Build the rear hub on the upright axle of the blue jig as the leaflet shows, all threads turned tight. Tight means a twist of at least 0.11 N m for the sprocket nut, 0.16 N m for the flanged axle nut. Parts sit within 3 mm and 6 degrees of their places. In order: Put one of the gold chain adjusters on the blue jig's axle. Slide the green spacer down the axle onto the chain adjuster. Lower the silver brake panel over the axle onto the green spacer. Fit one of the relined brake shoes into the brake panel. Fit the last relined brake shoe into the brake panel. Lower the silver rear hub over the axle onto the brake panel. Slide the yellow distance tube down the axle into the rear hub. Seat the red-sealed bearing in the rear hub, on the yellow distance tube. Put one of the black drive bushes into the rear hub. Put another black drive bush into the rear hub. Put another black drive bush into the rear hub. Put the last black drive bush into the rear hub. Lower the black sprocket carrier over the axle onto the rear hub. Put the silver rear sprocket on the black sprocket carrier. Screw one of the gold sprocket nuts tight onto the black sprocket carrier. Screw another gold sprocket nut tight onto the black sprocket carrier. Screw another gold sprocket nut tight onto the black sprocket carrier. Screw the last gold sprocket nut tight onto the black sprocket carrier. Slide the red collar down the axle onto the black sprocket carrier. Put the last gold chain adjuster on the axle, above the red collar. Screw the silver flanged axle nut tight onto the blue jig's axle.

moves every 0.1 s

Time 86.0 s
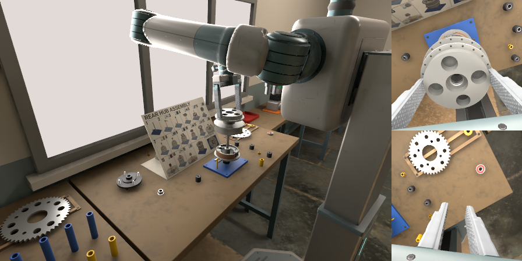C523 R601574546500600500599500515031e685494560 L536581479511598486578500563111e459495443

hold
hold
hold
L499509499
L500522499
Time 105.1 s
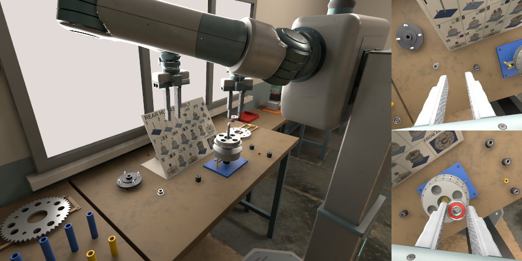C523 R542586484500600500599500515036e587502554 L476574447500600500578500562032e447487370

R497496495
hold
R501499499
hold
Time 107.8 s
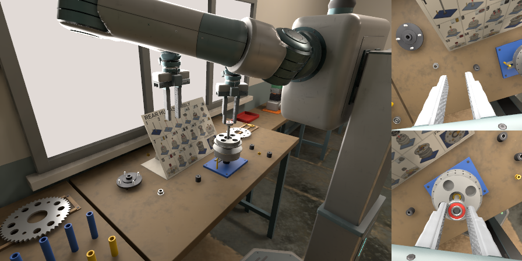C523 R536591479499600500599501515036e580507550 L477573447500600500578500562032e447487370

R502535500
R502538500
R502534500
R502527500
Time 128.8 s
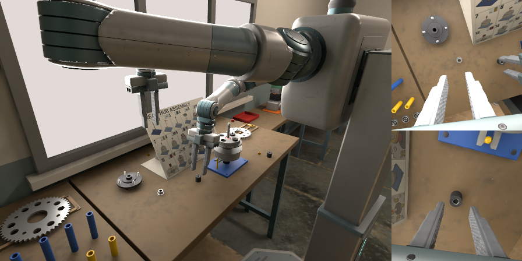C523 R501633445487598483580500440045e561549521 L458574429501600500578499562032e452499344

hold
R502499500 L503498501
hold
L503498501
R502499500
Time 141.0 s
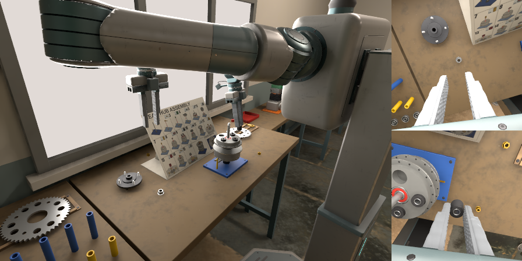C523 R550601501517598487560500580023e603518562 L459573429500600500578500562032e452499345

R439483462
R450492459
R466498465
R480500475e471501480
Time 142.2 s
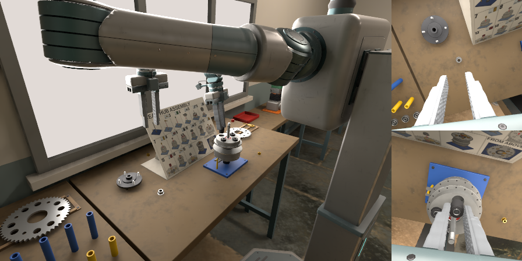C523 R529600485517598487560500580023e580518550 L459573429501600500578500562032e452499345

R501515500
R501514500
R502513500
R502513500
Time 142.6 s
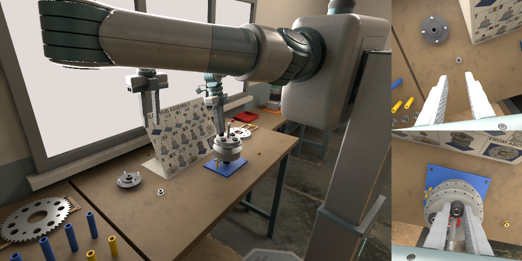C523 R528605486517598487560500580023e580522549 L459573429500600500578500562032e452499345

R502512500
R501508500
hold
R501501500
hold
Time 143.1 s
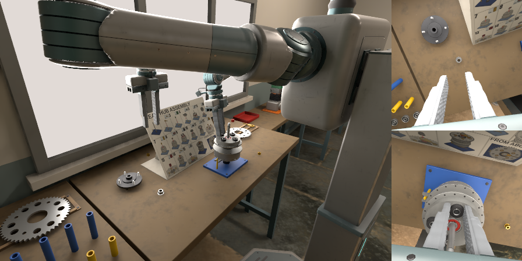C523 R528608486517598487560500580023e580524549 L459573429500600500578500562032e452499345

hold
R502500500499500501510
hold
R502500500
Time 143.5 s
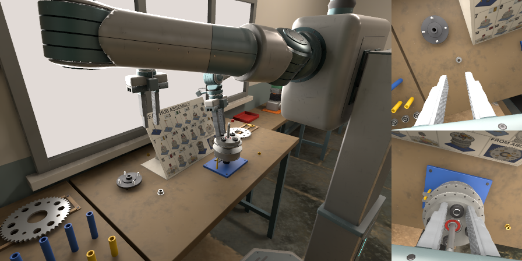C523 R528608486516598487560501580033e580524549 L459573429501600500578500562032e452499345

R502500499500500500500
R504495501500501500500 L499504501500500501514
R508486505 L492515503
R518478515501502501500 L482532506
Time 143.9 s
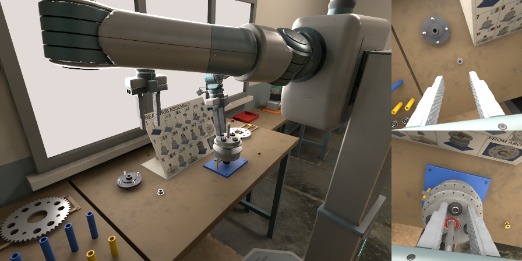C523 R530606486516598487560501580033e581523550 L457576430500600500578500562046e452499345

R534474528502504503500 L472549510500500500500
R549474540503505503500 L464562512
R559473548503506504500e570474538 L460569513
R563473552503506503500 L459572514
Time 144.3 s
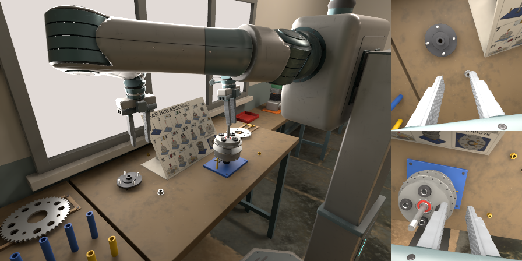C523 R544597499511599489565501576033e597517560 L445596434501600499578500562046e449503352

R564473553503506503500 L457573513
R564473552504507503500 L460571512
R564473552504507503500 L466567510
R564472553504507504500e596479512 L477556507e492526528
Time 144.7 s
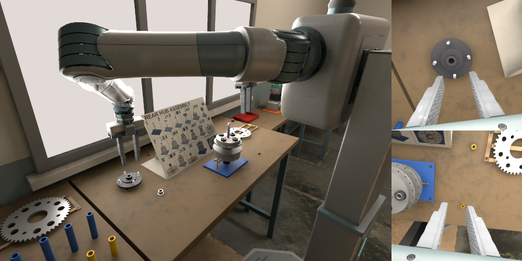C523 R565589516506600493570501571033e626509569 L432619438501600499578500562046e445509364

R565473553504507503500e598480505 L487541504
R565472553504507503500 L495524502
R565473552504506503500 L499511501
R561474550504506502500
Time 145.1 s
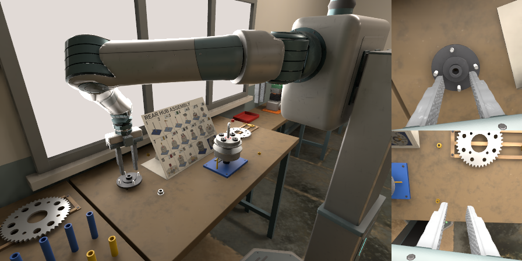C523 R586580533501600496575501566033e659503569 L430628439500600500578500562046e444514368

R556477545504505502500
R544481536e559495482
R532487526502502500500
R519492515
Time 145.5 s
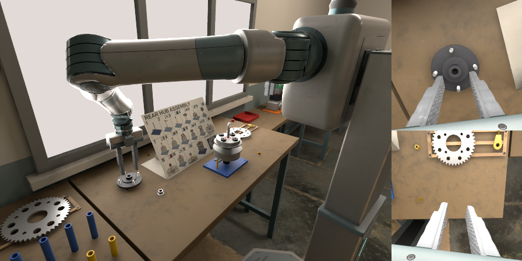C523 R600574545499600499578501563033e682502562 L430628439500600500578500562046e444514368

R509496507
hold
hold
R501499500
hold
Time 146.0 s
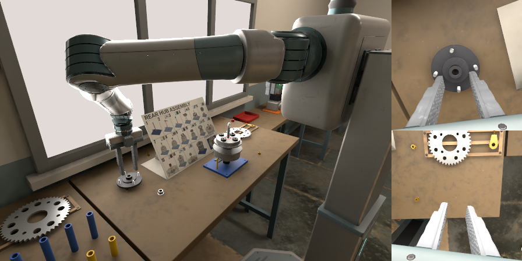C523 R601574546500600500578500562033e685502561 L430628439500600500578500562046e444514369

hold
hold
L500499499
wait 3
L498508501
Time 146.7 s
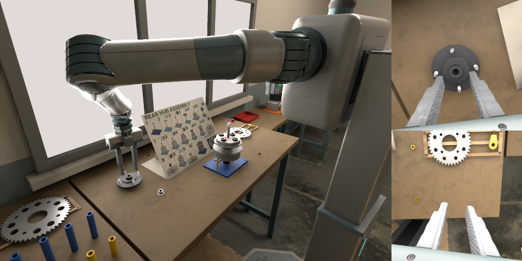C523 R601574546500600500578500562033e685502561 L430628439500600500578500562046e444514368

L497517503
L497523503e498516515
L498522503e499518511
L499516500e500517506
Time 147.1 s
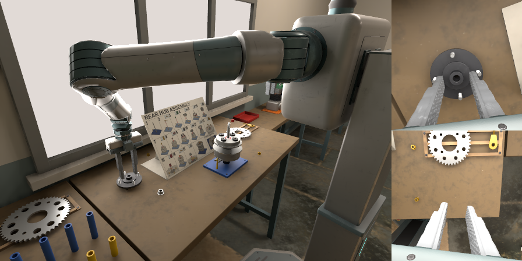C523 R601574546500600500578500562033e685502561 L429635440500600500578500562046e444518372

hold
hold
hold
hold
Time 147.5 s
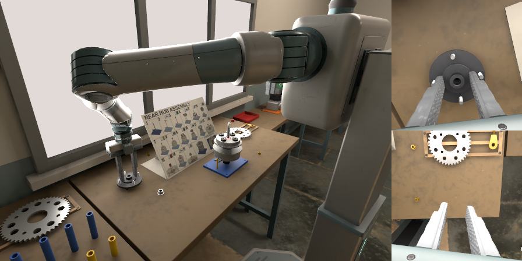C523 R601573546500600500578500562033e685502561 L429637440500600500578500562046e444520372

L501499500500500500460
L501499500500500500460
L501499499500500500463
hold
hold
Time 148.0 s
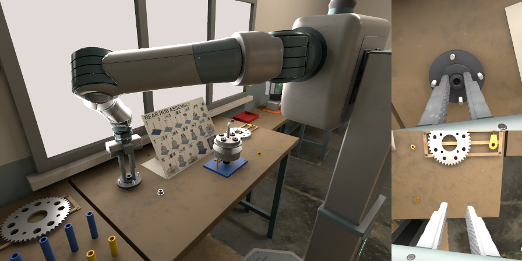C523 R601574546500600500578500562033e685502561 L429637440500600500578500562026e444520372

hold
L502486499
L502472500
L504448502
L508429503500502500500
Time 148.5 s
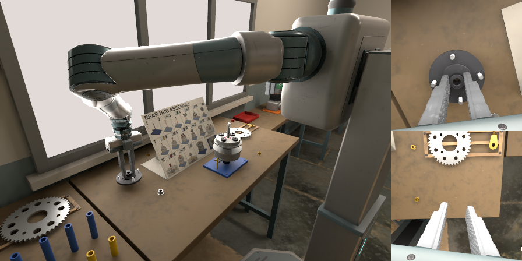C523 R601574546500600500578500562033e685502561 L429630440500600500578500562026e444518369

Re498501501 L515418505500506500500e503471481
L522415507500510500500e504470483
L530417510500513500500e503472490
L537422512500514500500e502475497
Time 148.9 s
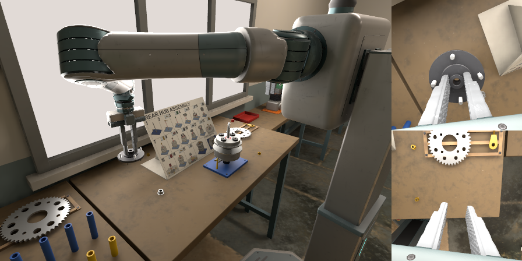C523 R601573546500600500578500562033e685502561 L435605442500600500583500555026e445508362

L547428516500515500500e501476503
L555436519500515500500e499475512
L566449522500515500500
L573462525500516499500
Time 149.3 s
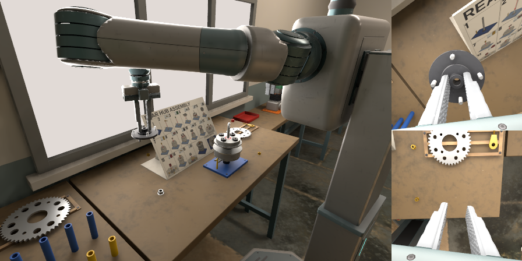C523 R601573546500600500578500562033e685503561 L451584447499600500591501541026e446501364

L579479527500516499500
L582492528500516499500e494486557
L583499529500515499500e495487566
L584501528500515499500e498487574
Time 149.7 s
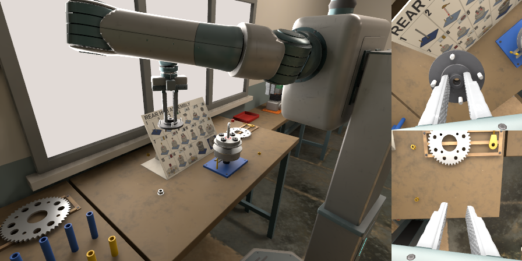C523 R601574546500600500578500562033e685503561 L476579456499600500597501524026e444496379

L584499528500514499500e502488580
L583497527500514499500e508488585
L577496525500512499500e512490582
L567495522500510499500e515491573
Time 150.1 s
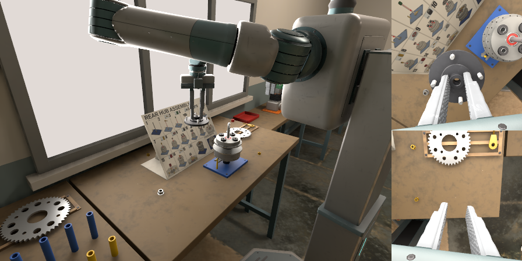C523 R601574546500600500578500562033e685502561 L502579465499600500600501509026e446492406

L551495516501507499500e515494556
L534496510e512497538
L519497504e506498519
L509498500500501499500e503499509
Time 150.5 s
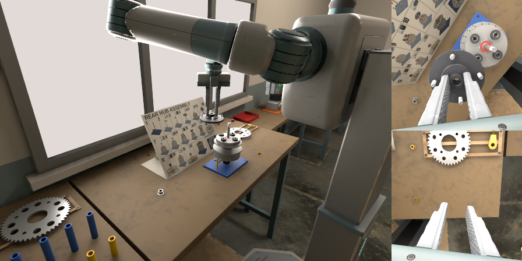C523 R601574547500600500578500562033e685502561 L516578470500600500600500503026e450490421

hold
hold
hold
L513499506
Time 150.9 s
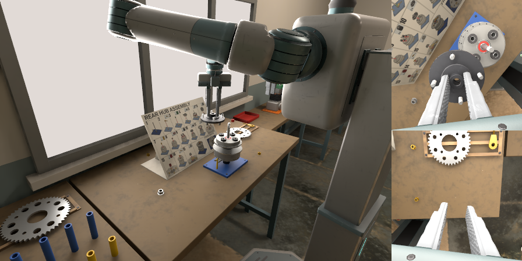C523 R601574546500600500578500562033e685502561 L516578470500600500600500502026e450490421

L527499513
L542500520
L548501523
L544505520
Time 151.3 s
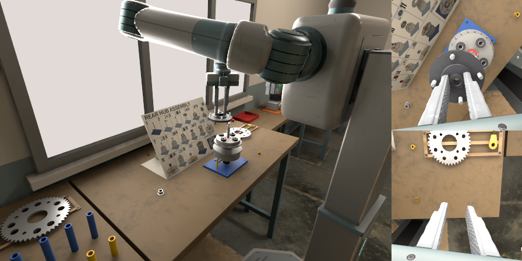C523 R601574546500600500578500562033e685502561 L527579475500600499600500502026e456490435

L535509515
L521512508
L509513502e507508513
L502513499
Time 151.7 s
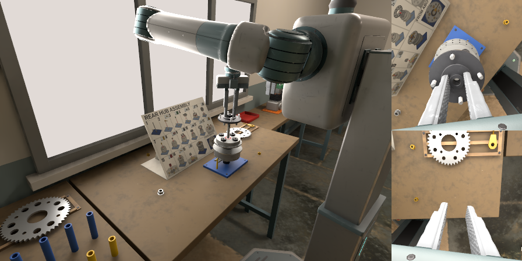C523 R601574546500600500578500562033e685502561 L536583479500600499600500502026e461492446

L500511498
L500507499
L501503499
hold
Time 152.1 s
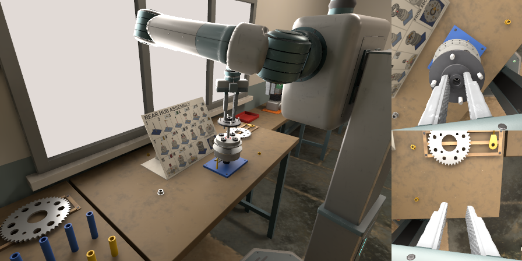C523 R601574546500600500578500562033e685502561 L536587479500600500600500502026e462494447

hold
hold
hold
R500499498
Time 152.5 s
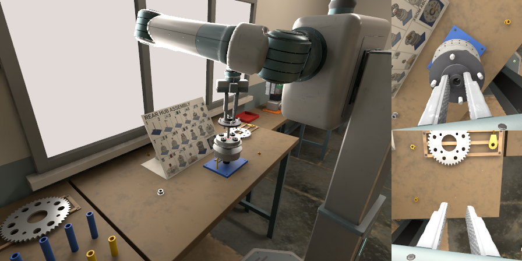C523 R601574546500600500578500562033e685502561 L536587479500600500600500502026e462495447

hold
L499498498
hold
hold
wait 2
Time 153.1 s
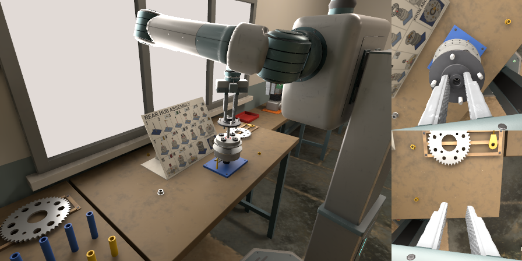C523 R601574546500600500578500562033e685502561 L536587479500600500600500502026e462495447

L500511498
L500524498
L500532498
L500530498
